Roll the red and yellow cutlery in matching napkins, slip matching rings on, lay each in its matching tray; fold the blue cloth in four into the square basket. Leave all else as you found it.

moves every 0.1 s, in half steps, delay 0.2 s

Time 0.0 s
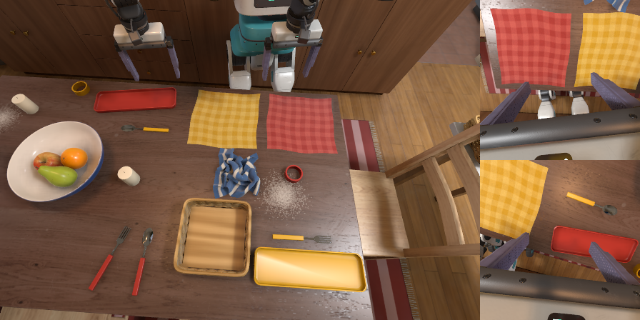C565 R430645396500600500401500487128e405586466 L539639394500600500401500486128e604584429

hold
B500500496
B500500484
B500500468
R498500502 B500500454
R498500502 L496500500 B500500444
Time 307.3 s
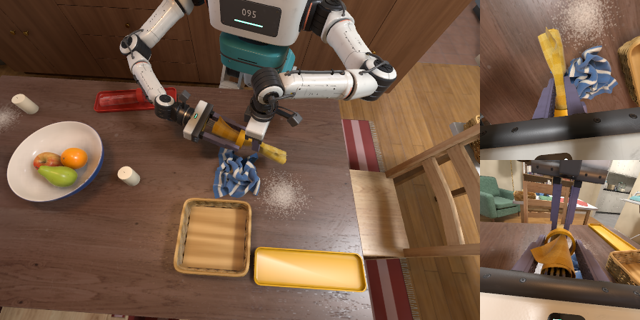C565 R504656342593519468468500405070e404644428 L516660338500600500465500406018e587607359

hold
hold
hold
hold
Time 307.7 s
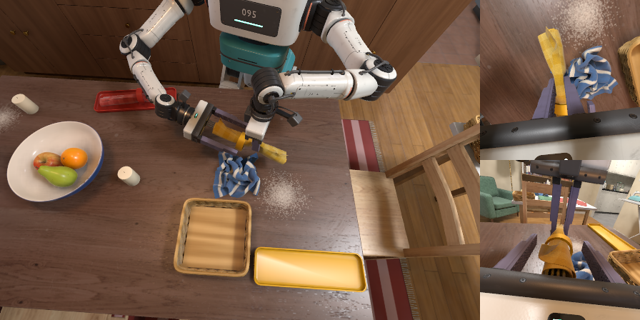C565 R505656342593519467467501406095e404644429 L516660338500600500465500406018e587607359

hold
hold
R496498502 L502498498
R488496504 L504498498
R478496507 L508500496
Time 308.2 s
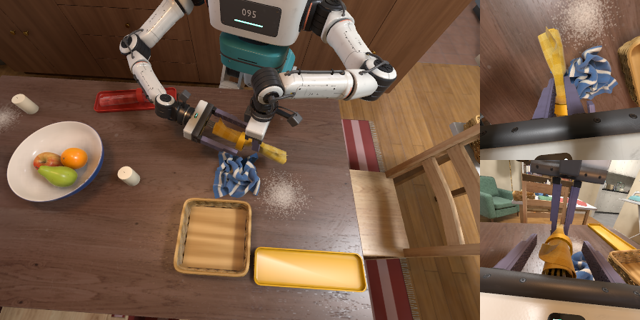C565 R504656342593519467467501406095e404644429 L516660338500600500465500406018e587607359

R470494511 L514500497
R463492513 L516500495
R461492514e479492523 L516500493
R459492514e479490523 L518500493
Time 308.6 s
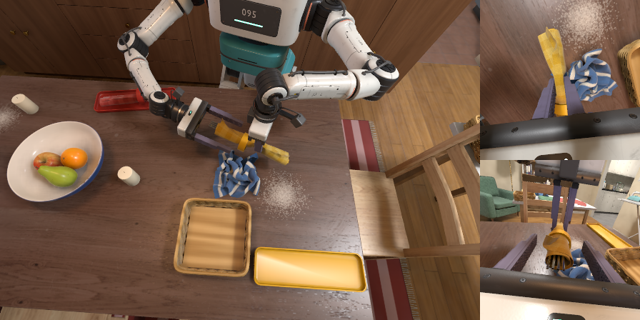C565 R499655344593519467467500406095e402644432 L519660337500600500465500406018e588607360

R459490514e481492523 L518498493
R459490514e483494523 L518498495
R459494514e483494523 L518500493
R461494514500498502500 L520500491e514492505
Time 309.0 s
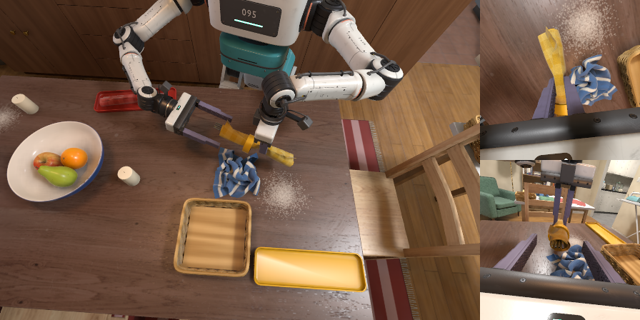C565 R490653347593519467467500406095e397642437 L523660336500600500465500406018e591607360

R465494513500498504495 L523498487500498500500
R474496509502498510500 L531496477496496498500
R484502505503496516494 L537498465492494496500
R492504504505496522500 L544498458492492496500
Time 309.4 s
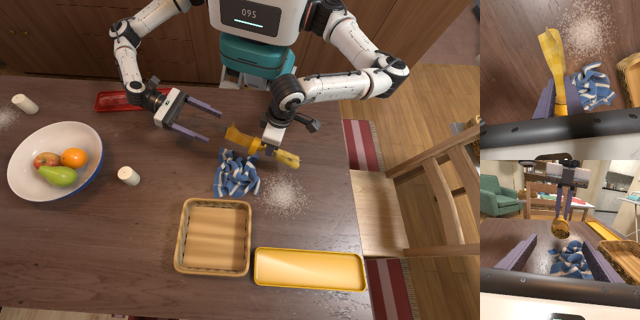C565 R481652350592521468467500405095e393640442 L528659333500600499466500406018e595606361

R496506502505496526500 L548496454490492496500
R496506502505494528494 L548496452488492494500
R496508500505494528500 L548496450490490494500
R496508500505496528494 L548496450490490494500
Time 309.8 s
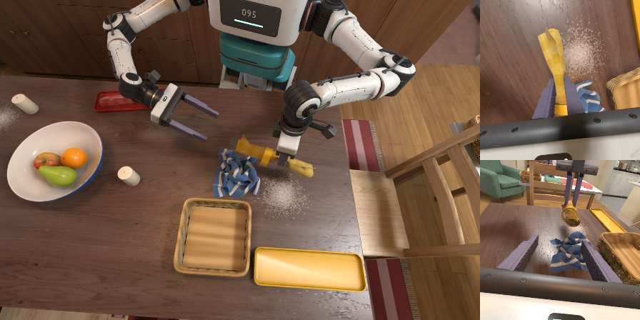C565 R480653351588538472471498404083e392633440 L537659324504600493471494404018e599606363

R496506502505496526500e507454474 L550496450488490494500
R496506502505494526494 L550496452488490494500
R494506500505496528500 L550496450490492496500
R494506502507496528494 L548496450490492496500
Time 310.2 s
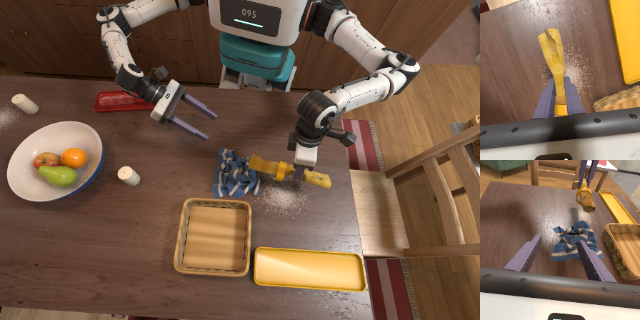C565 R479654351579557477475496403071e393624435 L549658312510598485478488403018e602606364

R494506502507494528500 L546498450488492494500e504492502
R498508500505494528494 L538500447486492493500
R502510498505496526500 L530502443486492495500
R506512498505496526494 L520510439486492497500
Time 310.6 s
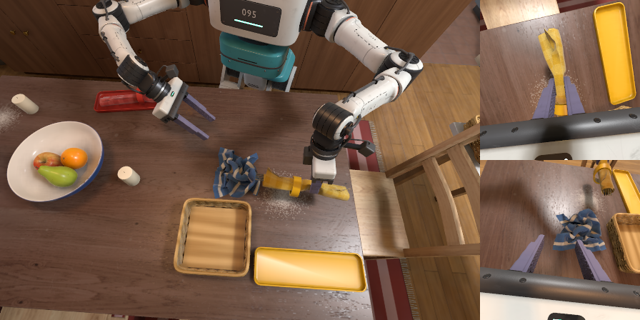C565 R477656351565574483480495402059e396615429 L559658301515597479484481403018e604605365

R508514498505496528500 L511514434484494497500
R510516498505494528495 L505514432482496497500
R512516498505494526500 L505516432482494497500
R512516496505496526496e543466468 L505516432482494499500
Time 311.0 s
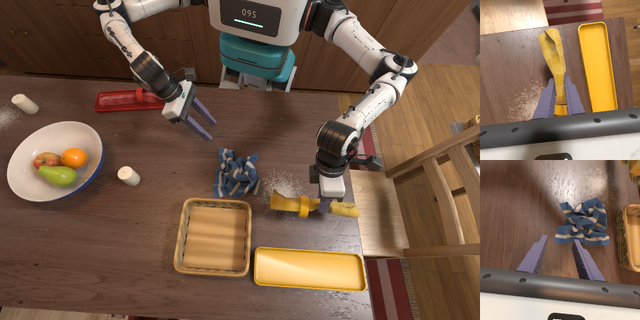C565 R479659351549586488485495401048e403609422 L563660287519593469488471405018e601606363

R514516497505496526500 L505516432482496499500e474508491
R512514498505496526495 L505516432482496497500e468508491
R512516498505494526500 L503514432482494497500e458508488
R512516496505494526496 L503514432482494497500
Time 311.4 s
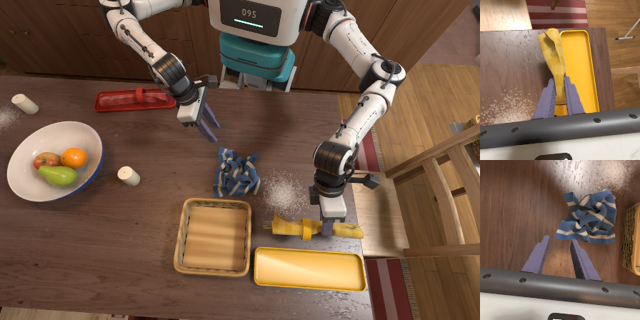C565 R482662350531595494489497401039e412602414 L564664272522588459492459409018e594609361

R512514496503496528500 L505512432482494497500
R510510496503496526496 L504514438484496499500
R508510498503496522494 L502512444486496499500
R506508498503496516500 L500508460488496498500
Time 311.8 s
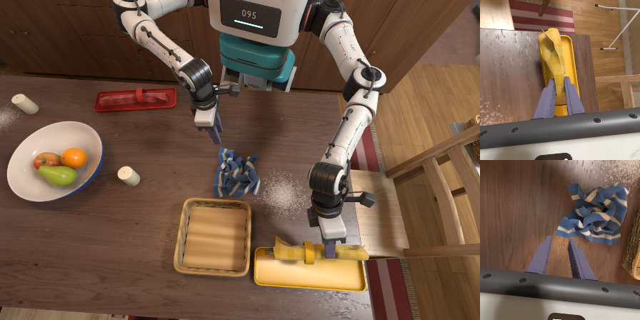C565 R484665349510599498494498400031e425598407 L565667257525582449495449414018e584612358

R504506498502498508500 L499504476
R502502500500500504500 L500502488496500500500
hold
hold
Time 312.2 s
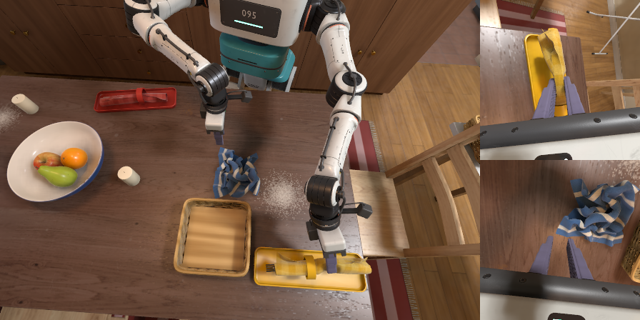C565 R485667349500600500496500400029e433597404 L566669249527578444496443418018e573615358

hold
hold
hold
hold
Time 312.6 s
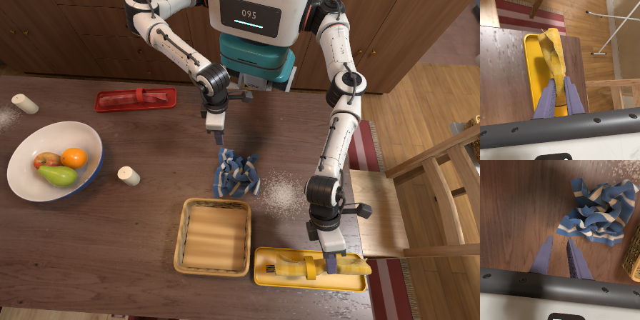C565 R485667349500600500496500400029e434597404 L566669249527578444496443418018e573615358

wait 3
L498502500
L498506500
L498514500
L498518500
L498522500
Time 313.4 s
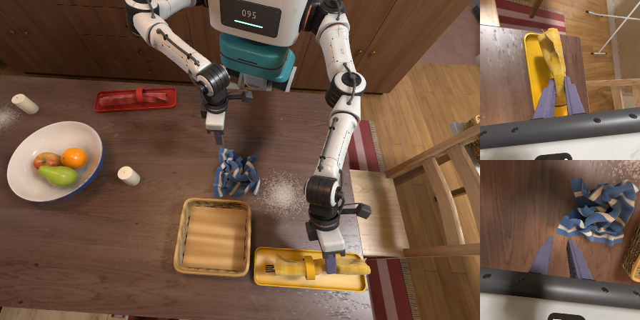C565 R485667349500600500496500400029e434597404 L566670249527578444496443418018e573615358

L498524502
L498522502
L498518500
L498514500
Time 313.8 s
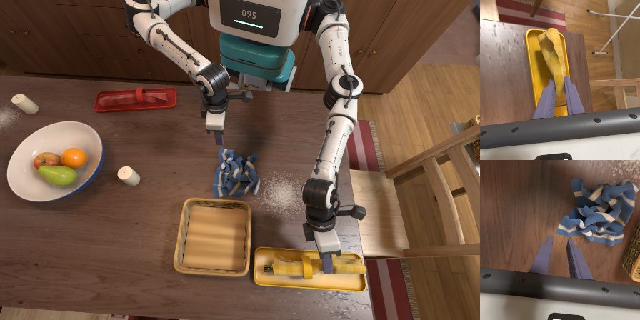C565 R485667349500600500496500400029e434597404 L565675249527578444496443418018e572618358

L500512500
L500512500
L500512500
L498510500
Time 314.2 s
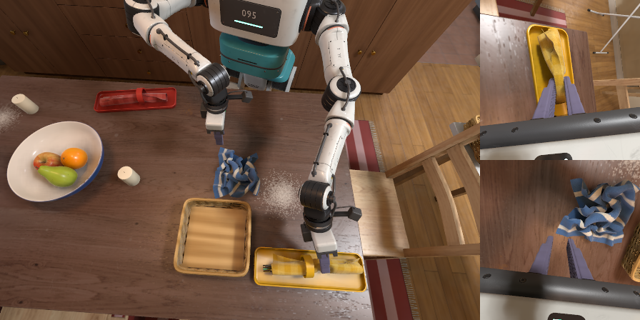C565 R485667349500600500496500400029e434597404 L565678249527578444496443418018e571620358

L498510500
L500510500
L502508500
L500506500
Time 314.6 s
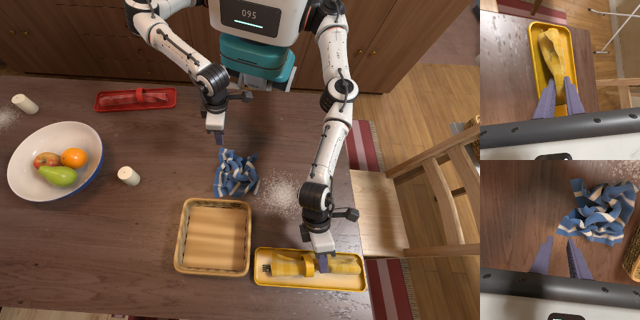C565 R485667349500600500496500400029e434597404 L565681249527578444496443418018e570621358

L500504500
hold
hold
hold
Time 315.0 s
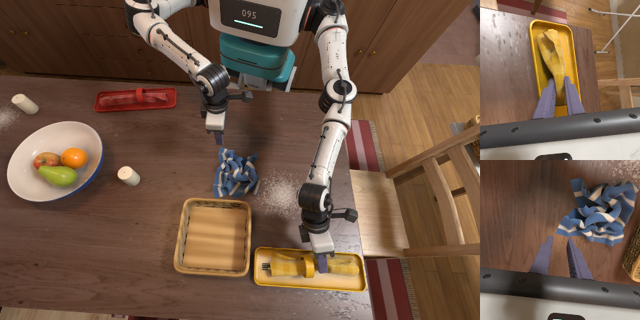C565 R485667349500600500496500400029e434597404 L565682249527578444497443418018e570622358

hold
hold
L500498498500500500510
L500498498500500500517
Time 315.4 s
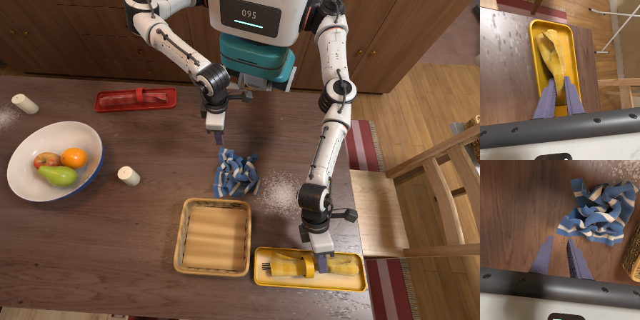C565 R485667349500600500496500400029e434597404 L565682249527578444496443418018e570622358

L500496496
L502496494500500500525
L500496496
L502498496
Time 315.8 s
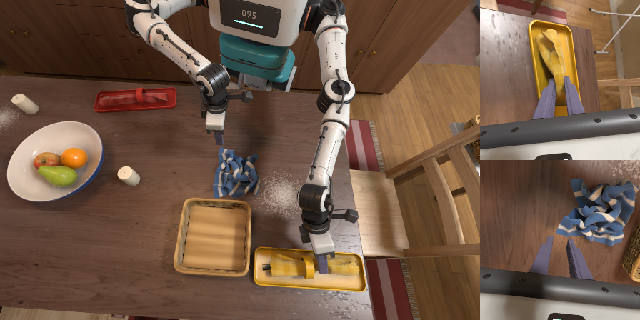C565 R485667349500600500496500400029e434597404 L565682248527578444496443418026e568622358

hold
hold
hold
hold
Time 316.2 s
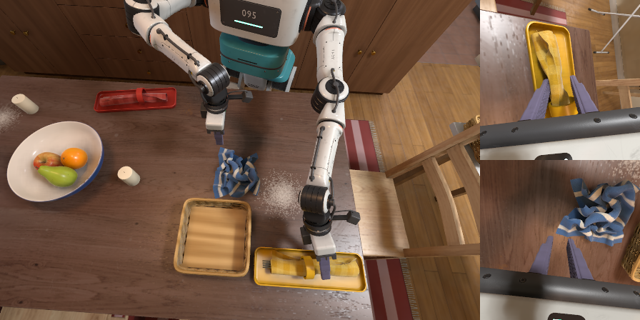C565 R485667349500600500496500400029e434597404 L565681248527578444497443418043e564622358

L500498502
L500494504
L502486506
L502482510
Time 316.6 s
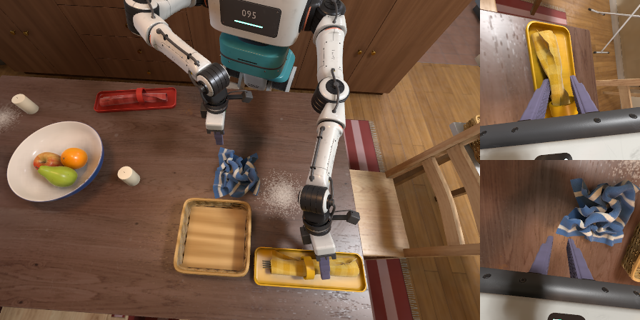C565 R485667349500600500496500400029e434597404 L565681248527578444497443418043e565622358

L503480514
L503480514
L501480514e532478501
L501480516e530480501
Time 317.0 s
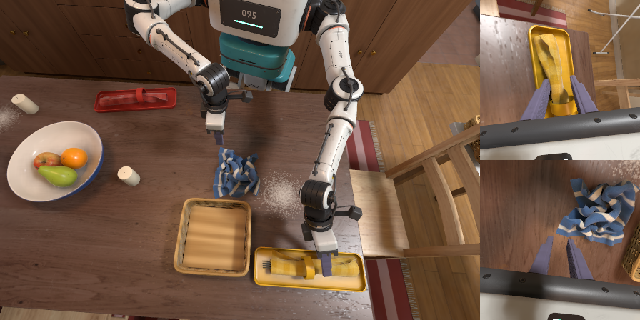C565 R485667349500600500496500400029e434597404 L566677250527578444497443418043e574619358

L501476516
L503478518502502500500
L501476522504506500500
L501476528506510498500
